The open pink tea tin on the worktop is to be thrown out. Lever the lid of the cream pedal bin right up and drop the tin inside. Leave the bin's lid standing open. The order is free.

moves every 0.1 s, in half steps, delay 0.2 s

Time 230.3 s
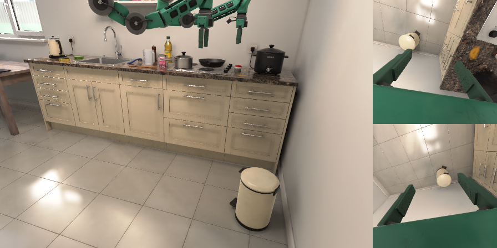C525 R521524559500600500531500595104e436496540 L589523646500600500531500595104e499488649

hold
B500500503
B500501510
B500502521
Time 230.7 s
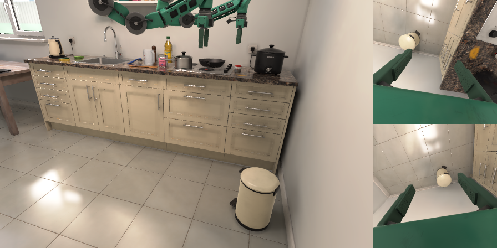C525 R522524559500600500531500595104e436496540 L589523646500600500531500595104e499488649

B501504533
B501505543
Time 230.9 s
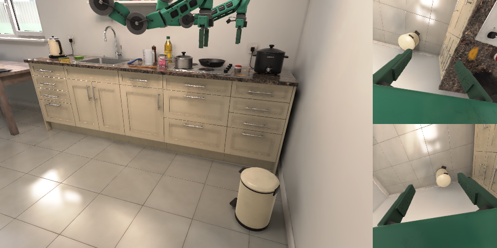C525 R523524562500600500529500596104e438496540 L588523650500600500529500596104e498488651

B501505552
B500506561
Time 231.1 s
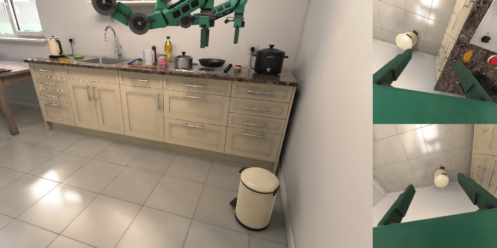C525 R525524567500600500523500597104e442496540 L585523659500600500523500597104e495488654

B500507568
B501508574
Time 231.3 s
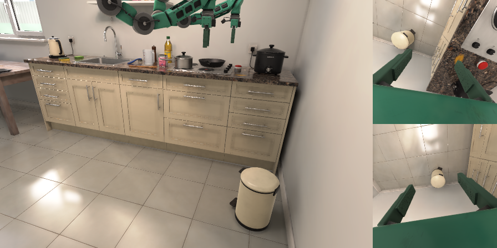C525 R527524575500600500515500599104e447496541 L579523671500600500515500599104e490488659

B501508578
B501508582
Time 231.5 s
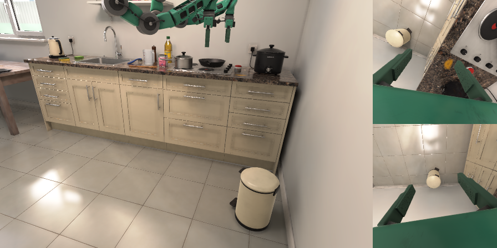C525 R529524585500600500504500600104e453496543 L571523687500600500504500600104e484488665

B501508584
B502509584
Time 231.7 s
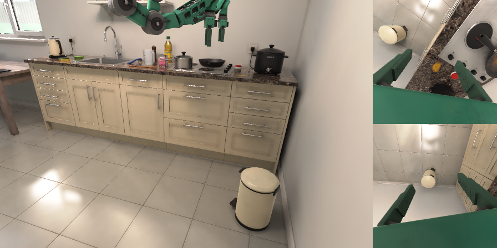C525 R531524596500600500492500600104e460496545 L560523702500600500492500600104e476488670

B502509583
B501508578
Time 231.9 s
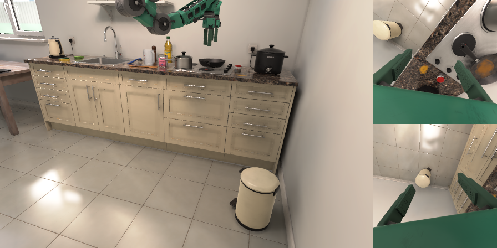C525 R531524608500600500480500598104e466496549 L547523717500600500480500598104e467488675

B501507574
B501507568
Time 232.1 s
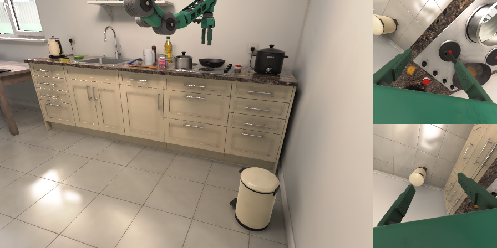C525 R530524620500600500469500595104e472496553 L533522730500600500469500595104e458488678

B501506562
B501506554
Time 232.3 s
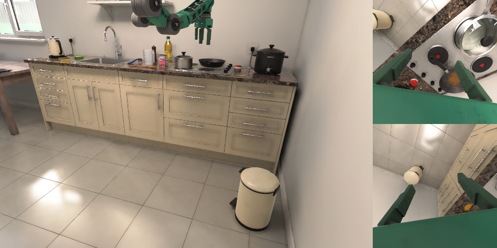C525 R527524629500600500459500591104e477496557 L520523738500600500459500591104e450488680

B501505544
B500504534
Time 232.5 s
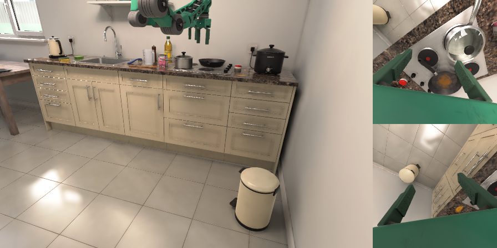C525 R525524637500600500452500588104e481496561 L508523745500600500452500588104e444488682

B500502524
B500501513
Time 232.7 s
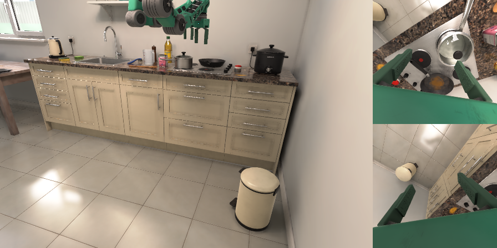C525 R523524642500600500447500585104e483496564 L500523749500600500447500585104e440488682

hold
hold
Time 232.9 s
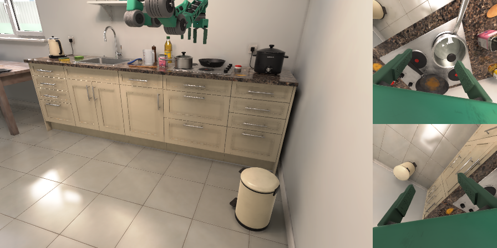C525 R522524643500600500445500584104e483496565 L497523750500600500446500584104e438488682

hold
R510506497502492496460 L484508512502494499500
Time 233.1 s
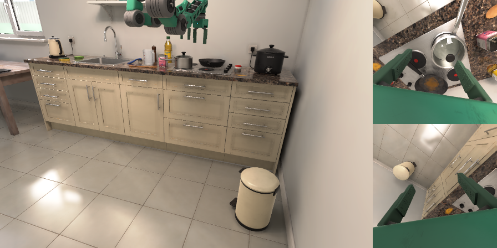C525 R522524643500600500445500584104e483496565 L497523750500600500446500584104e438488682

R522512494503482493460 L464518526505488497500
R535520488504472488460 L440532543506480494500
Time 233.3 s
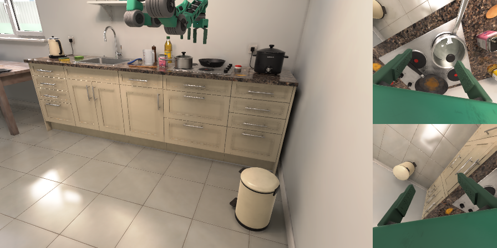C525 R522524643501600500444500583104e483497564 L496523751500600500445500583104e437488682

R543522486505466485500 L428538555508474493500
R548522483503464482500 L419542563508470493500
